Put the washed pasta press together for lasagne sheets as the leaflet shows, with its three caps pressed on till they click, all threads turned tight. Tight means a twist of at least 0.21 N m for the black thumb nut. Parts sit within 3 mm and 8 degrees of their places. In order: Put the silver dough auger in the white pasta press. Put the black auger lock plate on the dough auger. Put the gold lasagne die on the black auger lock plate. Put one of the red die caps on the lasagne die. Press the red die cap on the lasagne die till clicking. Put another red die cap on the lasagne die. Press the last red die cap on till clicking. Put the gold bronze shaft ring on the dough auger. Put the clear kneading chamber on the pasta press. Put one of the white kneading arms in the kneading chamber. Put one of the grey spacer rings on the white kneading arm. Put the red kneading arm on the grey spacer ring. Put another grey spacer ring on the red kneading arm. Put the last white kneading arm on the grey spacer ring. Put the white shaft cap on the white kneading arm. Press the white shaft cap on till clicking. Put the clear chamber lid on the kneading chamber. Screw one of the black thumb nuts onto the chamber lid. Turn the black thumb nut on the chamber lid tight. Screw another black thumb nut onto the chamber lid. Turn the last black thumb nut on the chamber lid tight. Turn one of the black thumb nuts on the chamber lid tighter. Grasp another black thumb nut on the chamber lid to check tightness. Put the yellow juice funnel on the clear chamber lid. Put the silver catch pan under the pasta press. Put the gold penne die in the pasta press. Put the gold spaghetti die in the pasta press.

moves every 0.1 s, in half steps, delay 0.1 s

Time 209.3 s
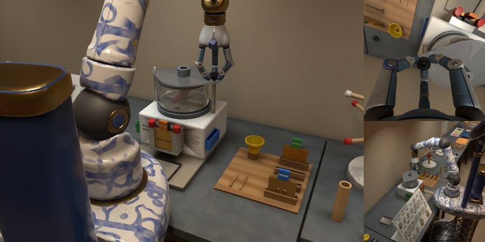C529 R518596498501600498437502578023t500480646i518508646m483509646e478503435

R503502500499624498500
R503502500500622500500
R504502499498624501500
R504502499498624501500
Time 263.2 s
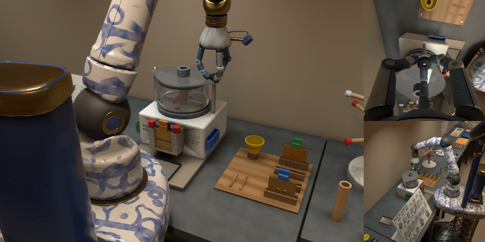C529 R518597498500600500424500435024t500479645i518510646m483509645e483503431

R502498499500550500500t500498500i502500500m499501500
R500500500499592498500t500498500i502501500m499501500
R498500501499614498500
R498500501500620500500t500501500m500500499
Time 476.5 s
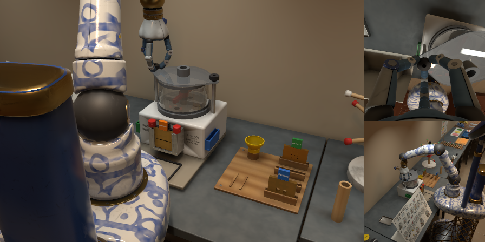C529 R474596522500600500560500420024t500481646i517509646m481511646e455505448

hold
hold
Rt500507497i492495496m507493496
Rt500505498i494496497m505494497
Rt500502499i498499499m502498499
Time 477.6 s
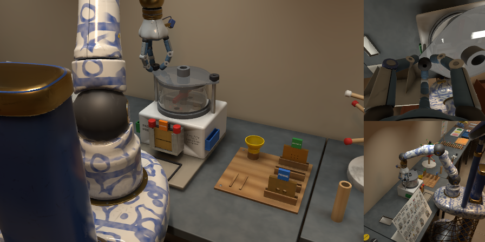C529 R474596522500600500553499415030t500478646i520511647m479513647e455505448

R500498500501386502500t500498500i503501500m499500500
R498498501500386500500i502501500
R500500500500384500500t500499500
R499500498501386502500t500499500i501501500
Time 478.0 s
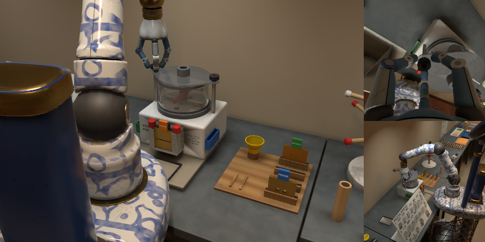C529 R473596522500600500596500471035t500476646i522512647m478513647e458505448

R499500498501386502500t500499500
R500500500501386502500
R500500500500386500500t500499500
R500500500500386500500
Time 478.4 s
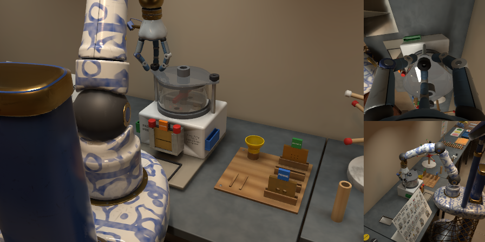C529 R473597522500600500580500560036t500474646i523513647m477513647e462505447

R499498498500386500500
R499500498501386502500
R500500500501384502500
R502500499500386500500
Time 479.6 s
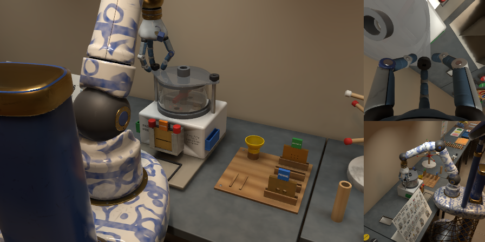C529 R473596522500600500401500511037t500474646i523513647m477513647e472506445

R500500500500386500500
R500500500500386500500
R500498500500386500500t500502501i497499500m503499500
R502500499500386500500t500504501i496498500m505498500
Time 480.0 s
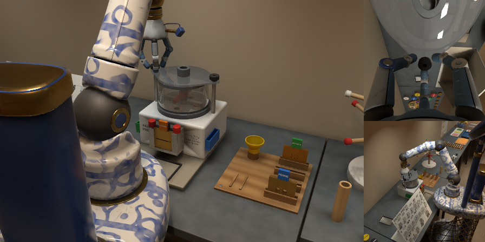C529 R474596522500600500432500427037t500474646i523513647m477513647e479507445

R500500500500392500500t500504500i496498500m505498500
R500500500500430500500t500506500i496498500m505497500
Rt500506500i496498500m505497500
Rt500505500i496497500m501500500
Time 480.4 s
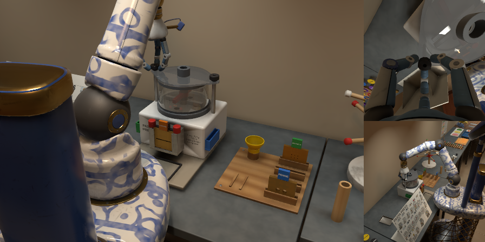C529 R474596522501600500487500401027t500480647i519511647m481511647e482509445

R500500500500508500500t500502499i498499499m503499498
R500500500500546500500t500506497i494496497m509495496
R500500500500588500500t500509495i489494494m514492493
R500500500500610500500m512492494
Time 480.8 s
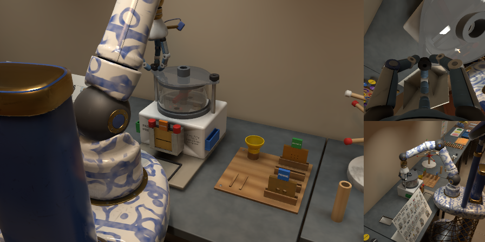C529 R474597522500600500466500406024t500481647i518509647m482511647e480508445

R500500500500616500500t500509496i487495494m513491494
R499498498500614500500t500510496i486495494m514490493
R499498498500612500500i485495493
R497500500500614500500m514490492
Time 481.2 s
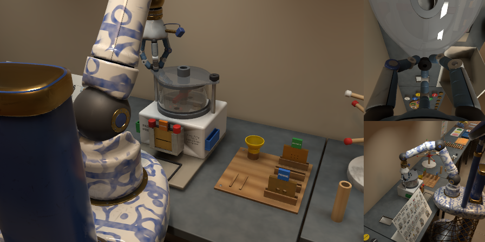C529 R474597522500600500408500462023t500482646i518509646m483511647e475506445

R498500501500614500500t500511495
R498498501500614500500
R498498501499614498500
R497500502499616498500
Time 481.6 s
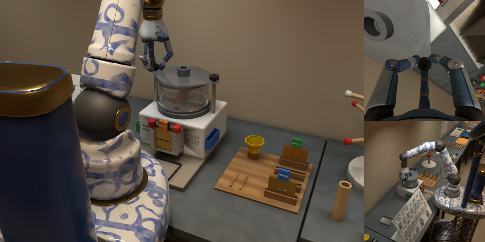C529 R474597521500600500410500543023t500482646i518509646m483510647e470505445

R497500502500614500500
R498500501500612500500
R500500503500614500500i485497493m513490493
R500500503500614500500
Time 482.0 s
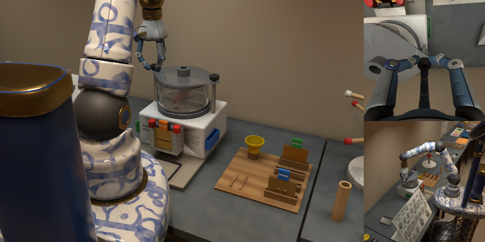C529 R473597521500600500470500595023t500481647i517508646m482510646e466505446

R500500503500614500500
R500500503500614500500
R500500503500616500500
R501500502500616500500
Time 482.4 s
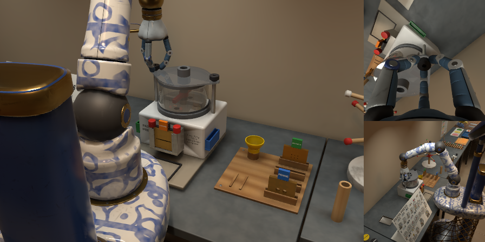C529 R473597522500600500541500591023t500481647i516509646m482509647e463505446

R501500502499614498500
R501500502499614498500
R501500502500614500500
R503500500500616500500i487495495m515491493
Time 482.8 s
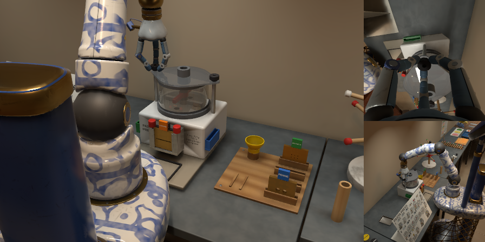C529 R473597522500600500598500521023t500482646i516510646m481509647e459505447

R503500500500614500500
R502500499499614498500
R502500499499614498500
R500500500500614500500
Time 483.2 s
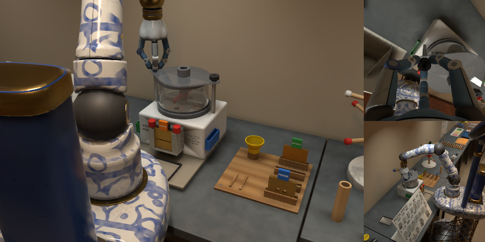C529 R473597522500600500582500442023t500482646i516510646m481510647e455505448

R502500499500606500500
R500500500500570500500
R500500500499526498500
Rt500509496i489496494m514492493
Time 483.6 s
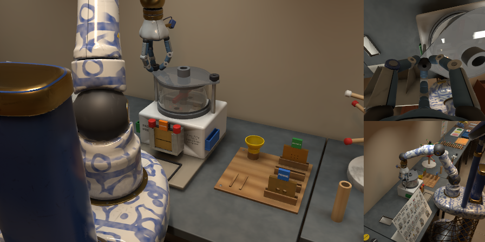C529 R474597522500600500535500406023t500482646i516510646m481510647e453505449

R500500500500500500500t500508497i490497496m512493495
Rt500505498i493498497m509495496
Rt500502499i497499499m503498499
Rt500499500i500500501m499500500
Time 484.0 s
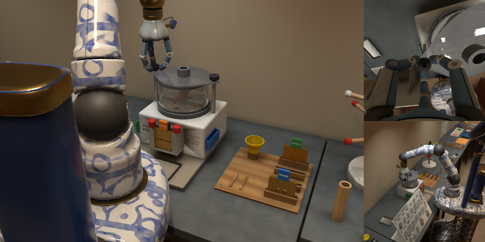C529 R474597522500600500533500406025t500481647i517510647m481510647e453505449

Ri501500500m499500500
R499500498500492500500t500498500i501501500m499501500
R499500498500452500500t500498500i502501500m498501500
R500500500500410500500t500494500i505503500m495503500
R498500501501388502500t500494499i506503499m496503499
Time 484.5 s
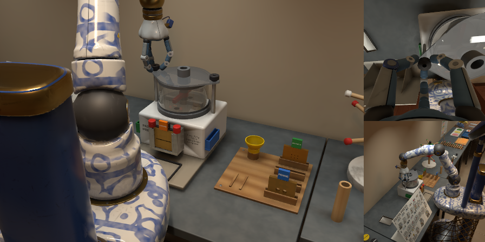C529 R474597522500600499562499422031t500477647i519512647m478512647e454505448

R498500501501384502500
R500500500503382500500t500499500m500501500
R500500500501382502500i500500501m501500500e525498493
R500498500500384500500
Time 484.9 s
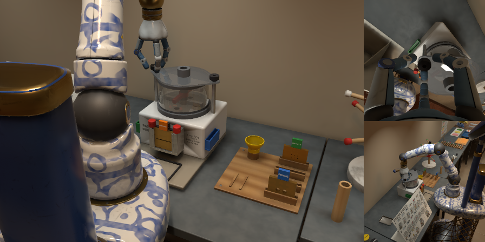C529 R473597522500600500599500485039t500473646i524514646m476514646e457505448

R500498500500384500500m501500500
R499500498500382500500
R499500498501382502500
R500500500501382502500
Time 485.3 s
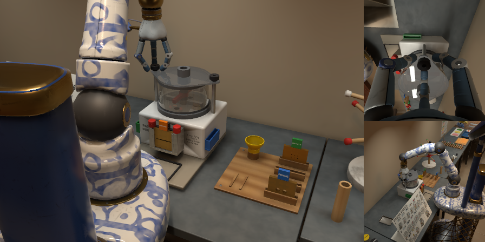C529 R473597522500600500577500564037t500473646i523514647m477513646e461505447

R500500500500384500500
R502500499500384500500
R502498499500384500500
R502500499500382500500
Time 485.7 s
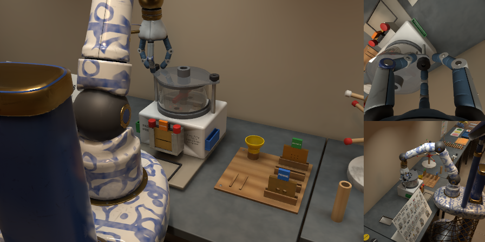C529 R473597522500600500503500600037t500473646i523514647m477513646e465505446

R499500498500382500500
R500500500498382501500
R502498499498382501500
R500500500501384502500
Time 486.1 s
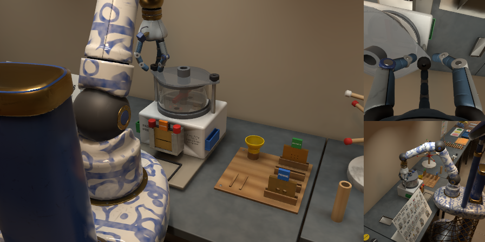C529 R473597522500600500427500568037t500473646i523514647m477513646e468505446

R500500500501382502500
R502500499500382500500
R503500500500382500500t500503500i497498499m502499500
R503500500500382500500t500505500i495497499m504498500
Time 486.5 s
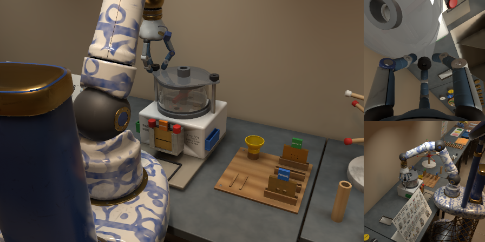C529 R473597522500600500402500479036t500474646i523513647m477513646e474506445

R501498502501390502500t500505500i500499500m504498500
R500500500501432502500t500505500m504497500e520506497
R500500500500474500500t500505500i502501500m504497500
Rt500505500m500500499
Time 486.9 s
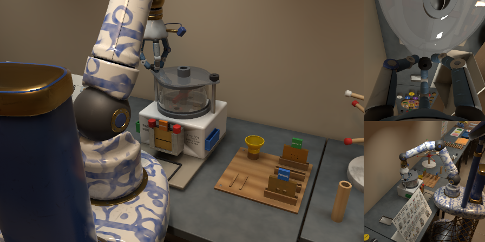C529 R473597522500600500426500433029t500480647i522512647m481511647e477507445

R500500500500508500500t500502499i495498499m504498498
R500500497500542500500t500506496i489494496m511494495
R500500497500580500500t500508496i488493495m513493495
R499500498500602500500t500507497i492496497m510494496
